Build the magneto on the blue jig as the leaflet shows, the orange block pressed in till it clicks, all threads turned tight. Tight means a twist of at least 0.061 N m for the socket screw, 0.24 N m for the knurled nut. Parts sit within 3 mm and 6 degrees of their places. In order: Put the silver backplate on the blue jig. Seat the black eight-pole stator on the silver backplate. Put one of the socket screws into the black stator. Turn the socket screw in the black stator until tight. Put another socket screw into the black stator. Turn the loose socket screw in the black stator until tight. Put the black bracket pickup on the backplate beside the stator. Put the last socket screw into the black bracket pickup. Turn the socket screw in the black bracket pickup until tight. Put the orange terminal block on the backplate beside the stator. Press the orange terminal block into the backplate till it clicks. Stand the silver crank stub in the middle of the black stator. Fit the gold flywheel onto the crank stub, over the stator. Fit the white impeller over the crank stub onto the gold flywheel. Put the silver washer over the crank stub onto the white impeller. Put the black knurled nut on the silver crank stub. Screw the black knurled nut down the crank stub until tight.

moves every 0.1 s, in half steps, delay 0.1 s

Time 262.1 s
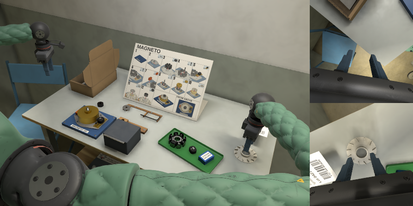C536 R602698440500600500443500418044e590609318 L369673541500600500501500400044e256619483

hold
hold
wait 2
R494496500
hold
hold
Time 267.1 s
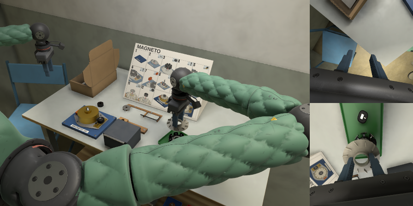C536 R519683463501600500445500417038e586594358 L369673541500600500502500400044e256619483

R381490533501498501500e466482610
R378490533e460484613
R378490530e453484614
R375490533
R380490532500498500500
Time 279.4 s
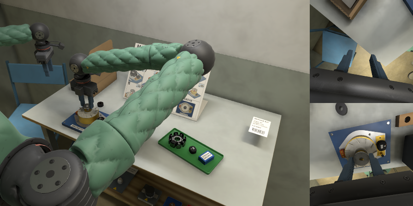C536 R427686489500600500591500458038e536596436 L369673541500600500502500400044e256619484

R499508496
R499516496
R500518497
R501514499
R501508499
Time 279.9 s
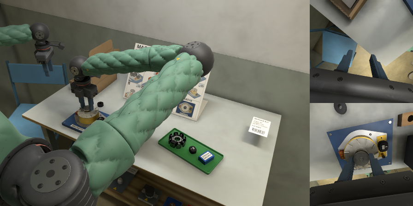C536 R426689489500600500591500458038e536598437 L369673541500600500502500400044e256619484

hold
hold
R502498496501500499512
hold
R500498497
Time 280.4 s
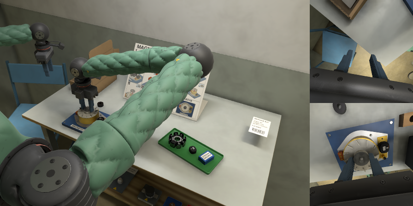C536 R427690489501600500591500458049e536598437 L369673541500600500502500400044e256619484

hold
R500494497
R500484497
R501472501
R506462521
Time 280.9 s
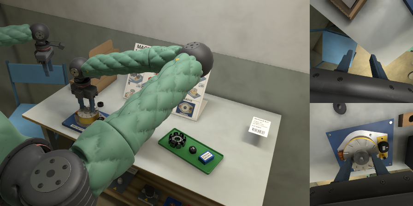C536 R426688489501600500591500458050e536597437 L369673541500600500501500400044e256619484

R514460547
R518486576e484512515
R523518593e476532524
R524536597e470542530
R522540586501500501500e468540530
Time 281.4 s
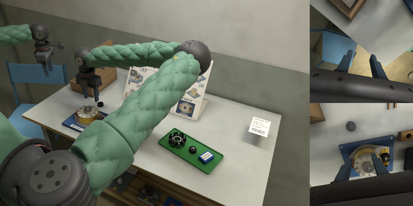C536 R431687507500600500591499458050e532600440 L369673542500600500502500400044e256619484

R517538566e472542526
R511534544
R508528523
R502520509
R501510501
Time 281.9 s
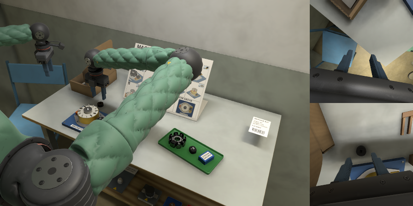C536 R434696521500600500590500457050e528606444 L369673541500600500501500400044e256619484

hold
hold
hold
hold
R500510497
R500524494
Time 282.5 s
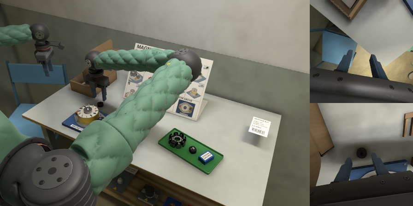C536 R434699521500600500590500457050e528607444 L369673541500600500502500400044e256619484

R500536494
R500538497
R500530497
R500520497
hold
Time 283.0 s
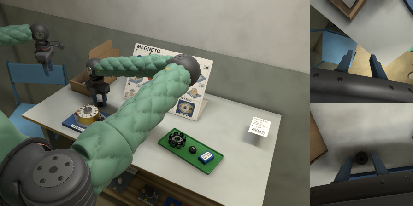C536 R434707521500600500591500457050e528612445 L369673542500600500501500400044e256619484

hold
hold
R502498496500500500460
R502498496500500500460
R501498499500500500460
R501496499500500500469
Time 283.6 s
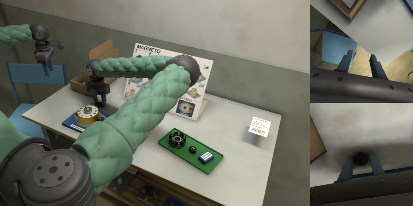C536 R434707521500600500591500457031e528613445 L369673541500600500502500400044e256619484

R500496497
hold
R500492497
R500482497
R501464499
R501444499
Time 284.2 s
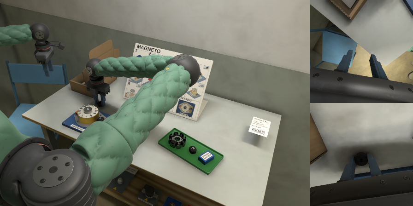C536 R434704521500600500591500457031e528611444 L369673542500600500501500400044e256619484

R500432497e491468502
R499430496e493470501
R500440497e491478502
R501462499e493494504
R501478499
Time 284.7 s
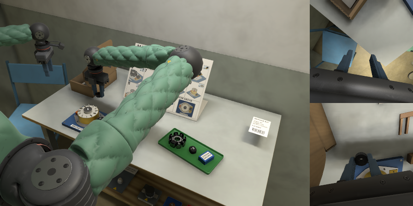C536 R434689521500600500591500458031e529602443 L369673541500600500502500400044e256619484

hold
hold
hold
R500486492500494500500
R498476483500484500500
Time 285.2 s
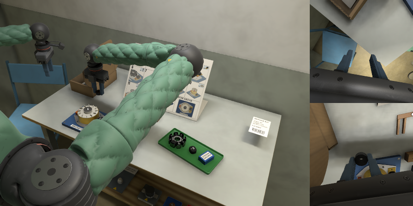C536 R434688521500600500591500459031e529601442 L369673542500600500501500400044e256619484

R494474467500464500500
R488480449500444500500
R486486431500426500500
R484492423500414500500e512504492
R485496424500414500500
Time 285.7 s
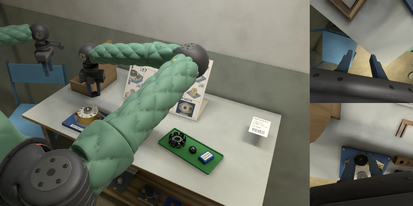C536 R431684507500600500599500514031e534599439 L369673541500600500502500400044e256619484

R486498431500422500500
R487498441500434500500
R489498450500442500500
R492498459499454501500
R494498467497466500500e497504503
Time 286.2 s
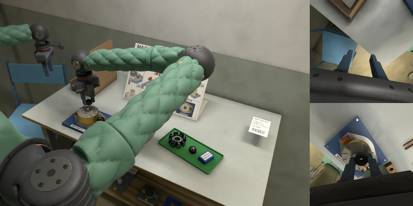C536 R427684491499600500572500569031e538601436 L369673541500600500502500400044e256619484

R495498477500476500500
R496498484500484500500
hold
hold
hold
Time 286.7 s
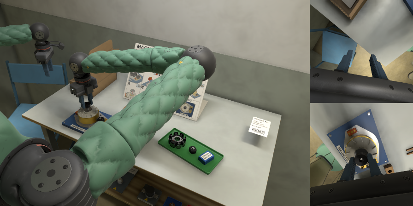C536 R427684489500600500565501576031e538600436 L369673542500600500502500400044e256619484

R500504497
R502512496
R502514496
R500508497
R500502497
hold
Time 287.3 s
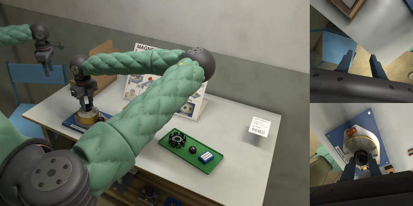C536 R427687489500600500565500576031e538602436 L369673541500600500501500400044e256619484

hold
R500498497501546499500
R500498497501592499500
R500498497500610500500e494500505
R501498499501612501500
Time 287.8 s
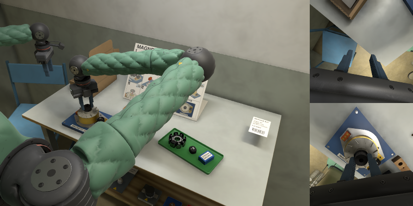C536 R427687489500600500597500523031e537601436 L369673542500600500502500400044e256619484

R500498497500612500500e490496507
R500498497501612499500
R500498497501612499500
R501498499500612500500e490496507
R501498499500612500500
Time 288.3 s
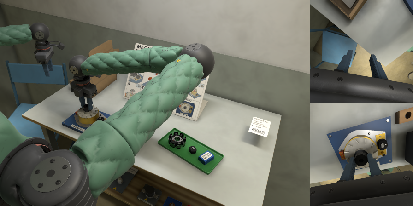C536 R426688489500600500569500427031e536598437 L369673542500600500502500400044e256619484

R500498497500614500500
R500498497501612499500e490494507
R500498497500612500500
R500498497500612500500
R500498497500612500500e491494505
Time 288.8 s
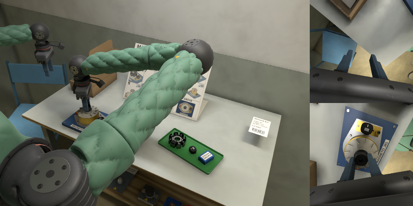C536 R426688489500600500482500402031e535595437 L369673541500600500501500400044e256619484

R500498497500610500500
R500498497500612500500
R500498497500612500500e490494507
R500498497499610501500
R500498497499610501500e493492504
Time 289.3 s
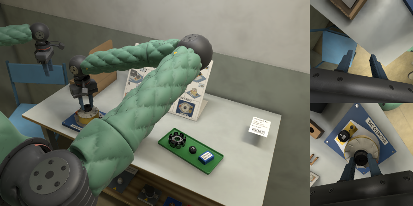C536 R426688489500600500403500475031e534591437 L369673541500600500502500400044e256619484

R500498497500612500500
R500498497500610500500
R500498497501612501500e490490504
R500498497500614503500
R500498497500610503500
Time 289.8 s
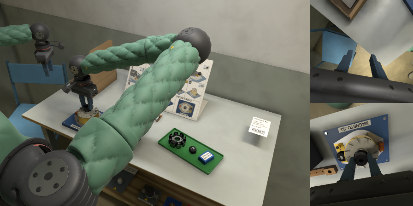C536 R427688489500600500423500563031e531585437 L369673541500600500501500400044e256619484

R500498497501610501500e488488505
R500498497501612501500
R500498497500610500500e486484505
R501498499500578500500
R501498499500534500500
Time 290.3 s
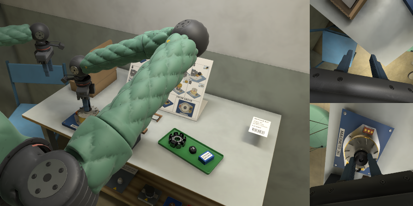C536 R427688489500600500507500600031e529579437 L369673541500600500502500400044e256619484

hold
hold
R500498497501500501510
hold
hold
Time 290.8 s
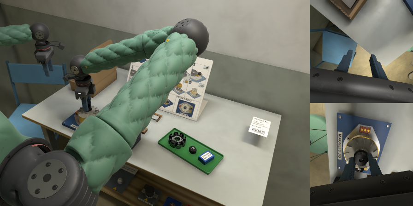C536 R427688489499600500509500600041e529579436 L369673541500600500502500400044e256619484

hold
R500498497501498499500
R500498497500466500500
R500496497500424500500
R503498497500398500500e508532506
R500498497500392500500
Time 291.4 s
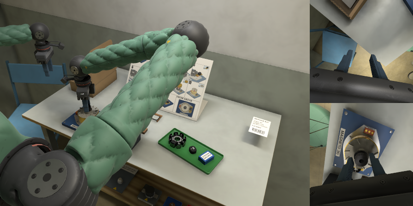C536 R427688489500600500463500593041e530582437 L369673541500600500502500400044e256619484

R500498497500388500500
R500496497501390501500e505530506
R502498496501390501500
R500498497500388500500
R501498499500392500500
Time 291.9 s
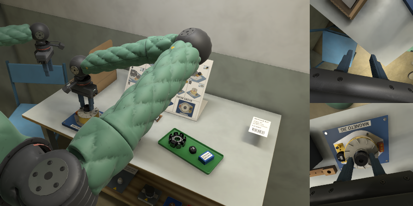C536 R426688489500600499401500516041e533589437 L369673541500600500502500400044e256619484

R501496499500390500500e498524507
R502498496500392500500
R500496497501388501500
R500498497501390501500e500522506
R500498497500392500500
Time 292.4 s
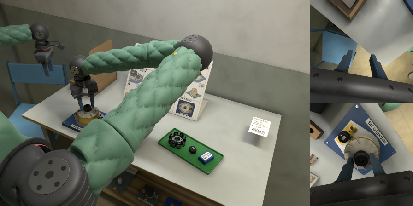C536 R427688489500600500435500424041e535593437 L369673541500600500502500400044e256619484

R500498497500390500500
R501498499500388500500
R501496499500390500500e501520504
R500496497500392500500
R502498496500388500500e497516506
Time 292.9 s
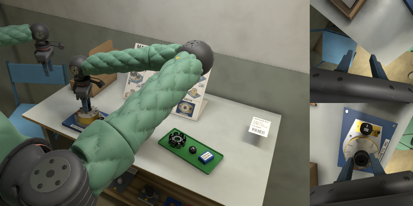C536 R426688489500600500531500405041e536597437 L369673542500600500501500400044e256619484

R502498496500390500500
R501496499501392501500
R500498497500392500500e497518506
R500498497500390500500
R499496499500388500500
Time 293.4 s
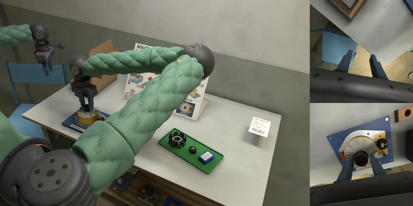C536 R427688489501600500594500466041e537599437 L369673541500600500502500400044e256619484

R501496499500388500500e497518506
R502498496500388500500
R502498496500390500500
R500498497500392500500e498514504
R500496500500420500500
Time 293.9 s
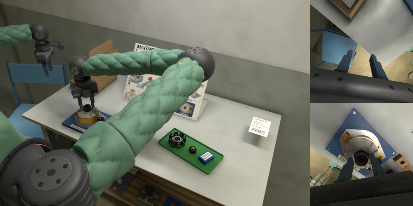C536 R427688489500600500578500563041e538602437 L369673541500600500502500400044e256619484

R499496499500464500500
R500498497
hold
R502498496500502500460
R500496497
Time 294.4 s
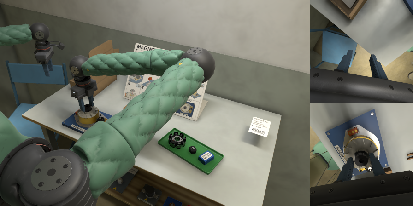C536 R427688489500600500559500581041e538602437 L369673541500600500502500400044e256619484

hold
hold
hold
R500496497503532500500
R501496499503576500500
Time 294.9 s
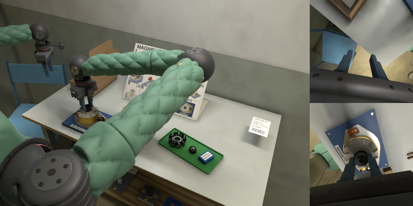C536 R426688489500600500562500579031e537602437 L369673541500600500501500400044e256619484

R501496499501602501500e491498505
R501496499500610500500
R500496497501612499500
R500496497501610499500e496498504
R503496497500612500500
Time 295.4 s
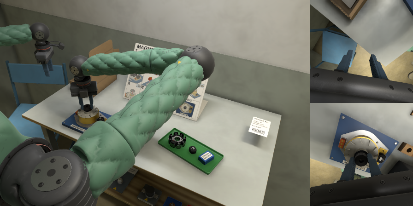C536 R426688489500600500600500496031e537600437 L369673542500600500502500400044e256619484

R503496497500610500500e491494505
R502496496500608500500
R502496496501612499500
R502496496500612500500e491494505
R500496497499610499500
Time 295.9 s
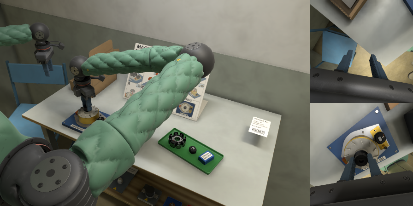C536 R427688489500600500539501408031e536597437 L369673542500600500502500400044e256619484

R500496497499610499500
R502496496500610500500
R502496496500612500500e491494505
R502496496499610501500
R500496497499610501500e487490507
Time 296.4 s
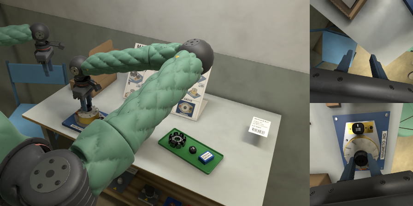C536 R427688489500600500442500419031e535594437 L369673541500600500501500400044e256619484

R502496496499610501500
R499496496499610499500
R499496496500612500500
R499496496499610501500e487490507
R500496497499610501500
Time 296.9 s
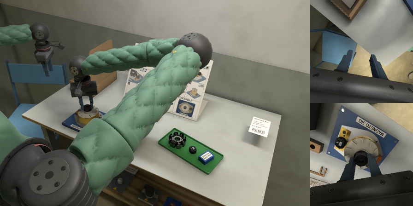C536 R427688489500600500400500507031e533589437 L369673542500600500501500400044e256619484

R500496497500610500500
R500496497500612500500
R500496497501610501500e490488504
R500496497501610501500
R500496497501612501500
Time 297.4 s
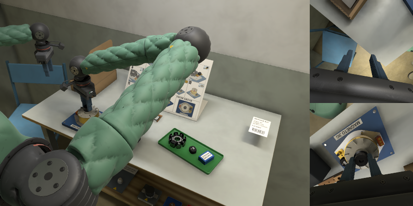C536 R427688489500600500445500584031e531583437 L369673541500600500501500400044e256619484

R500496497500612500500e486484505
R500496497500580500500
R500496497500534500500
hold
hold
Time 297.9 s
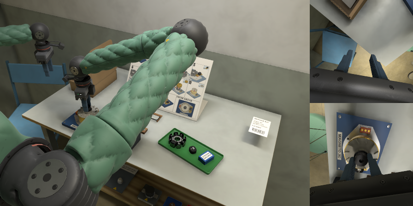C536 R427688489500600500509500600031e529579437 L369673542500600500502500400044e256619484

R500494497501500501510
hold
hold
hold
R501498499500486500500
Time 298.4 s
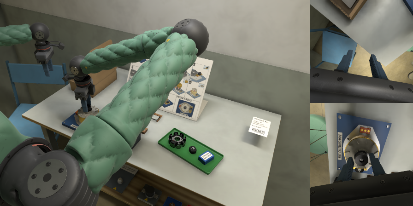C536 R426688489500600500509500600041e529579437 L369673541500600500502500400044e256619484

R501498499500446500500
R500498497500408500500
R502498496500392500500e504530507
R502498496500390500500
R500496497500388500500
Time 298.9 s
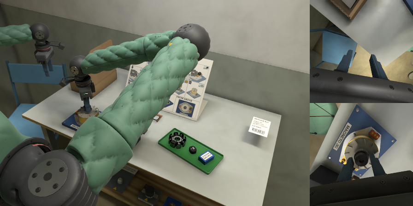C536 R427688489500600500436500577041e531584437 L369673541500600500501500400044e256619484

R500498497500390500500
R501498499500388500500e505530506
R501498499500390500500
R500498497501390501500
R502498496501388501500e504528504
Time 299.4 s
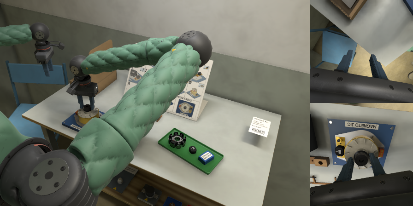C536 R426688489500600500401500485041e534591437 L369673542500600500501500400044e256619484

R502496496500390500500
R500496497500388500500
R499498499500388500500e498522507
R501498499500388500500
R500496497500388500500
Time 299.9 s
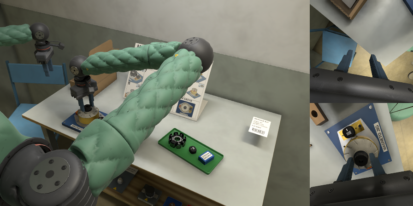C536 R426688489500600500452500412041e535594437 L369673541500600500502500400044e256619484

R500498497500392500500e501520504
R501498499501390501500
R503498497500388500500
R502498496500390500500e497516506
R500496497500392500500
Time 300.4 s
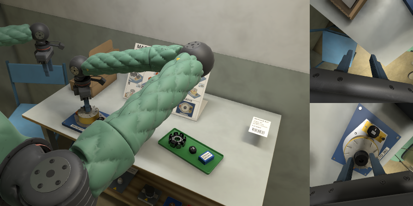C536 R427688489501600500550500413041e536598437 L369673541500600500502500400044e256619484

R500496497500390500500
R500498497500390500500
R501498499500388500500e497518506
R501498499500388500500
R500496497500390500500
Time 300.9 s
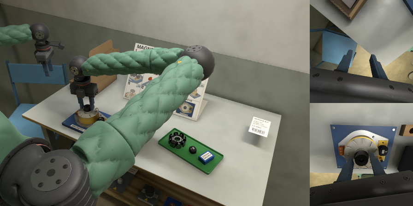C536 R427688489500600500600500508041e537601437 L369673542500600500502500400044e256619484

R500498497500390500500e498514504
R500498497500390500500
R500496497500402500500
R500496497500446500500
R500496497500482500500
